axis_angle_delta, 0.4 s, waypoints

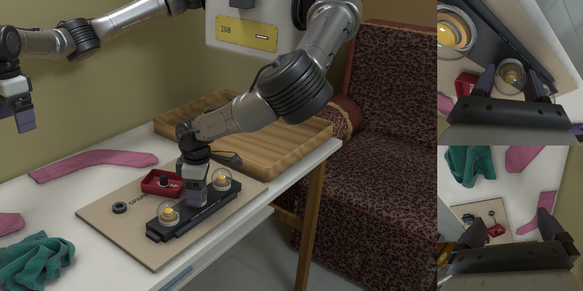R 646 -214 282, 0 0 -100, 0 -100 0, 94. L 365 74 66, 0 0 -100, 84 54 0, 56. Base. Camera 990 679 683, -67 -57 -48, -65 76 1

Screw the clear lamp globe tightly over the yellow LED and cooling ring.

right position: -0.1 0.0 0.0
left position: 0.0 0.0 0.1; rotation: 0.00 0.00 -1.00 19.4; gripper: 7.1
base: 0.0 0.0 0.0
